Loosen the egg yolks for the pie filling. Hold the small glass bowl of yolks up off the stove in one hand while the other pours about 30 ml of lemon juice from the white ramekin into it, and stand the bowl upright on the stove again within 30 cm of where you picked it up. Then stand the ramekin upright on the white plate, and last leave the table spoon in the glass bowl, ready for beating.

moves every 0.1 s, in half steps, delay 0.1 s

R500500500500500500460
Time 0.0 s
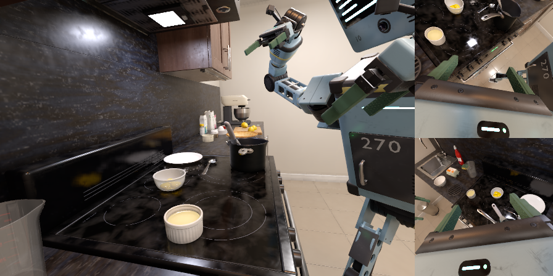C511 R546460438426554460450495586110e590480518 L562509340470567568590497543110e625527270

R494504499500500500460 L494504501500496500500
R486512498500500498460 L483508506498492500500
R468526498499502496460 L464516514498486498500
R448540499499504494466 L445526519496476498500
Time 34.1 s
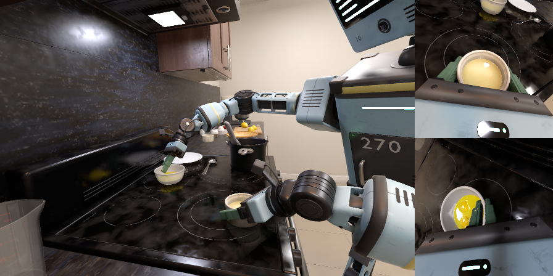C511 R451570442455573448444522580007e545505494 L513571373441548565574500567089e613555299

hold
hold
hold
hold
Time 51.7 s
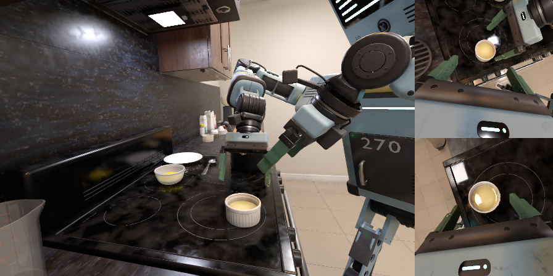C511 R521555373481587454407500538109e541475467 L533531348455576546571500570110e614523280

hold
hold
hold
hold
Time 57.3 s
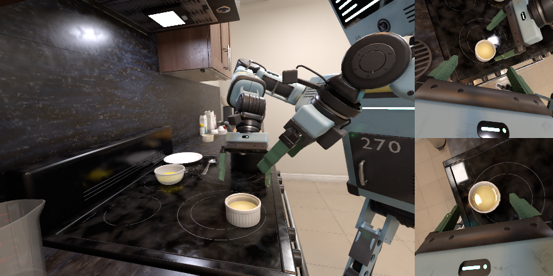C511 R521555373481587454407500538109e541475467 L533531348455576546571500570110e614523280

hold
hold
hold
hold
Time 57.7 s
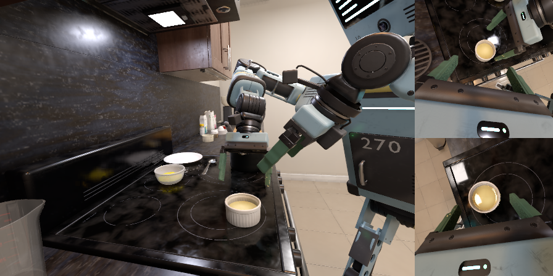C511 R521555373481587454407500538109e541475467 L533531348455576546571500570110e614523280

hold
hold
hold
hold
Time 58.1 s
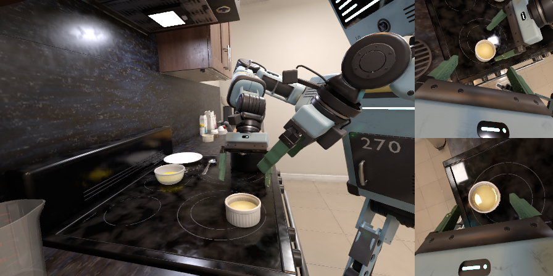C511 R521555373481587454407500538109e541475467 L533531348455576546571500570110e614523280

hold
hold
hold
hold
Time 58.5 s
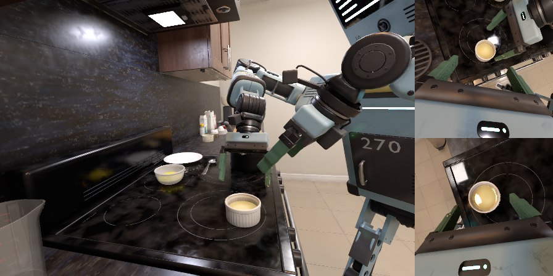C511 R521555373481587454407500538109e541475467 L533531348455576546571500570110e614523280

hold
hold
hold
hold
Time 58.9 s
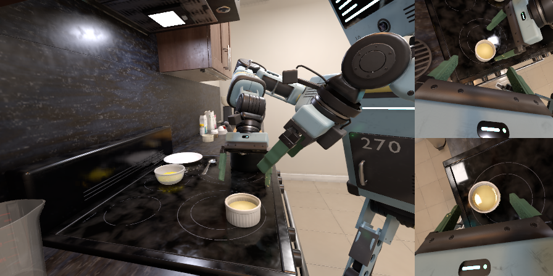C511 R521555373481587454407500538109e541475467 L533531348455576546571500570110e614523280

hold
hold
hold
hold
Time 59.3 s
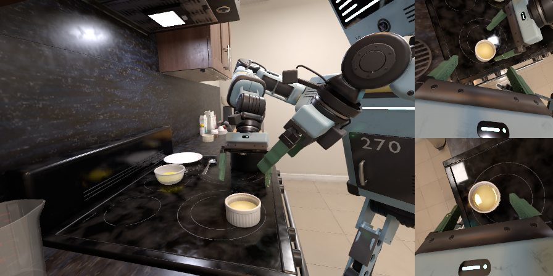C511 R521555373481587454407500538109e541475467 L533531348455576546571500570110e614523280

hold
hold
hold
hold
